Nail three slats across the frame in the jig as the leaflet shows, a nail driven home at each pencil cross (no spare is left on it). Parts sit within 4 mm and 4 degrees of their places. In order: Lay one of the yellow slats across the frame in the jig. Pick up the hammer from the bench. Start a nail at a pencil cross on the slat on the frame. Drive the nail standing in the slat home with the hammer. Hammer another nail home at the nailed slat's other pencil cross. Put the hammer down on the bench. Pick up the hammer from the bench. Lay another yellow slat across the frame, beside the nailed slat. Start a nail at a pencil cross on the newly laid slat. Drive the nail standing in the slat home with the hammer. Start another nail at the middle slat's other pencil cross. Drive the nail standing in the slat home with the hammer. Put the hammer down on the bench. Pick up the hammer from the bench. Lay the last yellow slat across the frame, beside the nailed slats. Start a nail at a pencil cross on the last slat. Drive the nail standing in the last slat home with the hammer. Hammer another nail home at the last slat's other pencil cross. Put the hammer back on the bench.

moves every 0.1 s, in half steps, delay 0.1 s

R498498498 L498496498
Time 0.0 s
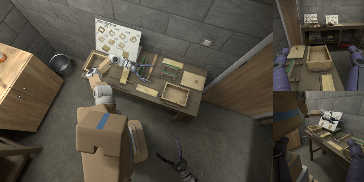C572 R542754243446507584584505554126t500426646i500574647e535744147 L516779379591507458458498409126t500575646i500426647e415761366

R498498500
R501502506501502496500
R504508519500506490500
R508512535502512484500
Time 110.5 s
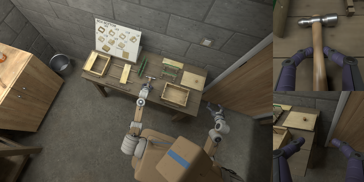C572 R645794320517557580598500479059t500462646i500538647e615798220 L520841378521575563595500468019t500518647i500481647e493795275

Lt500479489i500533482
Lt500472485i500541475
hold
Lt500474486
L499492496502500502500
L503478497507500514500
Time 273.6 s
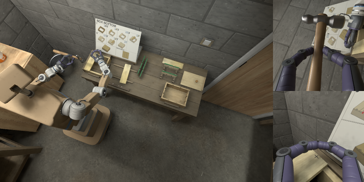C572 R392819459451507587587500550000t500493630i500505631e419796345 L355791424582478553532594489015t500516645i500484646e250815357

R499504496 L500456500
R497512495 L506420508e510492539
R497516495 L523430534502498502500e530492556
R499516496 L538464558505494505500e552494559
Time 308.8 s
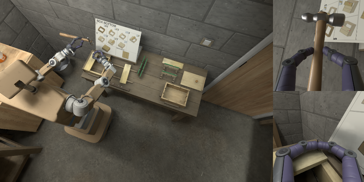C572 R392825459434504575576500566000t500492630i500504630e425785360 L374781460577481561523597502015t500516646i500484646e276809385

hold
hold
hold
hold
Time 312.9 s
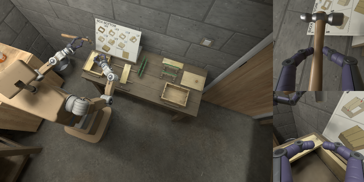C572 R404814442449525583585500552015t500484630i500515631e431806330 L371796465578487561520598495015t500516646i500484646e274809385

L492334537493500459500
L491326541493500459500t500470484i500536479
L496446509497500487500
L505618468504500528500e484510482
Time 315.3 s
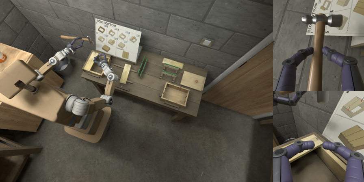C572 R404814442449525583585500552015t500484630i500515631e431806330 L371796465578488561520598494015t500516645i500484646e274809385

L492338537495500460500
L491330539493500459500
L495428513
hold
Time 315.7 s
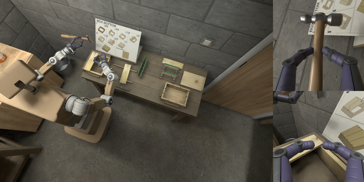C572 R404814442449525583585500552015t500484630i500515631e431806330 L371786468577482562528596494015t500515645i500484646e276808386

L497492497
hold
hold
L498498498501500496500
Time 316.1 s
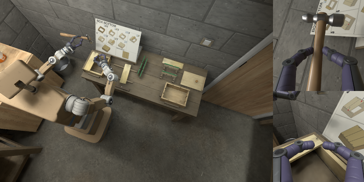C572 R404814442449525583585500552015t500484630i500515631e431807330 L370785468577481562529596493015t500515645i500484647e276808386

L498520489500500498500e494502499
L504626464504500526500e482512479
L508698446507500549500
L499536487502500509500
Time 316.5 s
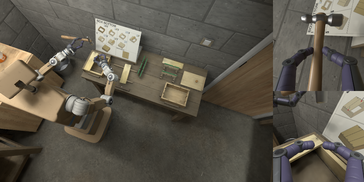C572 R404814442449525583585500552015t500484630i500515631e431807330 L371797465578486561522597495015t500515645i500484647e274810384

L491332539493500459500
L491328539493502459500
L496446509499502487500
L505616468506500528500
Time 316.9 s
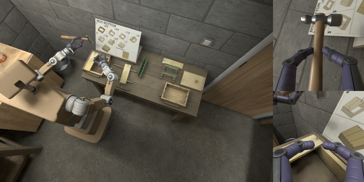C572 R404814442449525583585500552015t500484630i500515631e431806331 L370786467576480561530595493015t500515645i500484646e275808386

L508696446509498549500
L499540485502500509500
L492338537493500459500
L491328541493500459500
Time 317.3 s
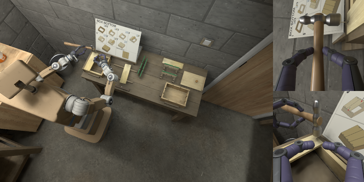C572 R403814442449525583585500552015t500484630i500515631e431807330 L371807462579491561514599496015t500516645i500484646e273811381

L496446509499500487500
L505614468504500528500e483510484
L508696446507500549500
L497536487502500509500
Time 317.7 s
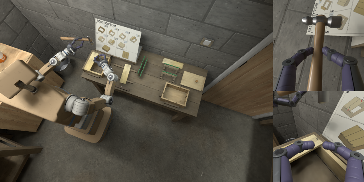C572 R404814442449524583585500552015t500484630i500515631e431807330 L371797465578487561521598494015t500516645i500484646e274810384

L489336539495500460500t500474486i500540475
L491332539495500460500
L496454507499500487500
L505616468504500528500
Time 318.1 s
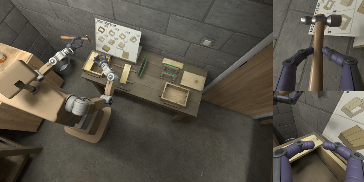C572 R404814442449525583585500552015t500484630i500515631e431806331 L370787467576481562530595493015t500516645i500484646e275809386

L508696446509500549500
L499542485502500511500
L491336539495500460500e514480538
L491330539495502460500t500470485i500537478e515476540
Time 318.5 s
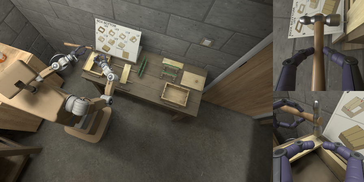C572 R403814442449525583585500552015t500484630i500515631e431807330 L371807462578492561514599496015t500517646i500485646e274811381

L494454507499502487500e506492512
L503616468504500528500e489512477
L508696446507498549500t500471485i500538476e487520466
L499540485502500509500
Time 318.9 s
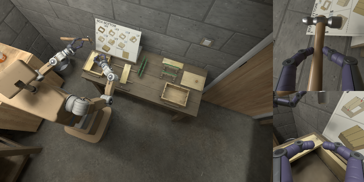C572 R404814442449525583585500552015t500484630i500515631e431806330 L371797465578486561521598494015t500516646i500484646e274809384

L491334539495500460500
L491326541495500460500
L495428513
L498488498499500496500
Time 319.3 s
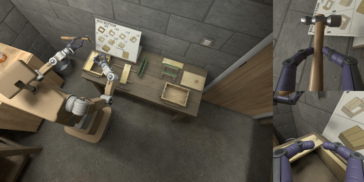C572 R404814442449525583585500552015t500484630i500515631e431806331 L370787467576481561529595494015t500516646i500484646e275808386

hold
hold
hold
L495496495505500497500
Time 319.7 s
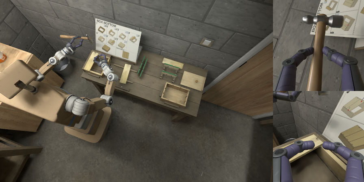C572 R404814442449525583585500552015t500484630i500515631e431807330 L370786467576480562531595493015t500516646i500484646e275809386

L494498488507500497500
hold
L498516489501498504500
L508624467503498531500
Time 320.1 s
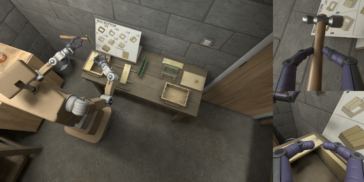C572 R404814442449525583585500552015t500484630i500515631e431807330 L370786466576478561531595496015t500516646i500484646e275809385

L514698450505500550500
L501542486502500511500
L488336536497500460500
L487328540497502458500
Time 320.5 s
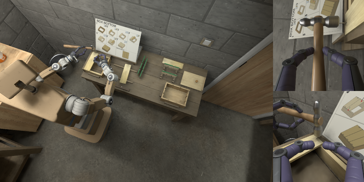C572 R404814442449525583585500552015t500484630i500515631e431807330 L371808461578491561513599498015t500516646i500484646e273812380

L494452507499502487500
L507616469502500527500
L514696448505500548500e486514470
L501540486502500511500e494500499
